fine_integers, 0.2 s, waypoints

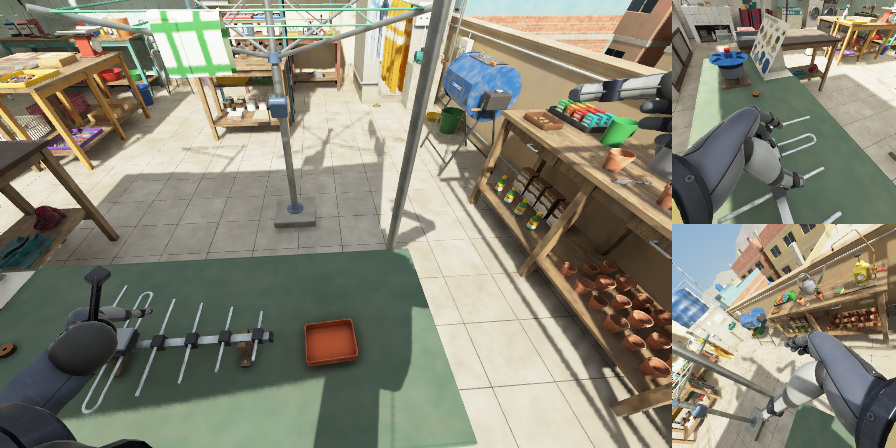R 460 -210 634, 81 48 -33, 48 -87 -11, 96, tips 15 -12 123, 21 106 124, 4 106 125, -13 107 122, -28 104 102. L 323 525 186, 61 11 -78, 18 -98 0, 56, tips 15 2 125, 15 -96 126, 7 -43 74, -10 -41 65, -21 -39 59. Base. Camera 131 16 721, 71 14 -69, 20 -98 0
45954,-21022,63395,-22410,-4817,-15490,9600,1494,-1204,12306,2112,10565,12424,394,10633,12532,-1255,10668,12163,-2816,10436,10223,32269,52535,18645,-29027,-2612,-10097,5619,1527,160,12463,1519,-9599,12595,659,-4319,7375,-982,-4093,6485,-2147,-3896,5865,0,0,0

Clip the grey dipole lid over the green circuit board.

45955,-21001,63400,-22411,-4819,-15487,9600,1492,-1200,12307,2112,10562,12425,393,10631,12533,-1256,10666,12164,-2816,10434,10224,35379,49818,20758,-29280,-1747,-10184,6210,1525,597,12437,1527,-9929,12564,659,-4391,7299,-982,-3995,6578,-2136,-3883,5834,-3,4,1
